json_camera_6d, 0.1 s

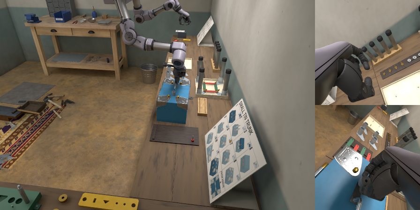R 125 -155 1418, 0 85 53, 19 -52 83, 16, tips 14 29 124, 22 61 125, 5 58 125, -11 40 61, -27 38 55. L 243 -707 1919, 5 84 54, -100 1 7, 7, tips 15 -31 108, 22 -62 109, 5 -43 74, -11 -40 66, -27 -38 59. Base. Camera 1623, 0 -84 -55
{"right": {"position": [0.125, -0.155, 1.418], "rotation": [-0.982, -0.104, 0.160, 0.191, -0.519, 0.833], "gripper": 0.016, "thumb": [0.014, 0.029, 0.124], "index": [0.022, 0.061, 0.125], "middle": [0.005, 0.058, 0.125], "ring": [-0.011, 0.040, 0.061], "little": [-0.027, 0.038, 0.055]}, "left": {"position": [0.243, -0.707, 1.919], "rotation": [-0.055, 0.544, -0.837, -0.997, 0.011, 0.073], "gripper": 0.007, "thumb": [0.015, -0.031, 0.108], "index": [0.022, -0.062, 0.109], "middle": [0.005, -0.043, 0.074], "ring": [-0.011, -0.040, 0.066], "little": [-0.027, -0.038, 0.059]}, "base": [0.000, 0.000, 0.000]}

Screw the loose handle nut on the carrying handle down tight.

{"right": {"position": [0.124, -0.155, 1.419], "rotation": [-0.787, -0.333, 0.520, 0.617, -0.421, 0.664], "gripper": 0.001, "thumb": [0.017, 0.044, 0.119], "index": [0.021, 0.054, 0.123], "middle": [0.005, 0.050, 0.122], "ring": [-0.011, 0.040, 0.059], "little": [-0.027, 0.038, 0.053]}, "left": {"position": [0.243, -0.707, 1.919], "rotation": [-0.054, 0.546, -0.836, -0.997, 0.012, 0.072], "gripper": 0.007, "thumb": [0.015, -0.031, 0.108], "index": [0.022, -0.063, 0.109], "middle": [0.005, -0.044, 0.074], "ring": [-0.011, -0.040, 0.065], "little": [-0.027, -0.038, 0.060]}, "base": [0.000, 0.000, 0.000]}
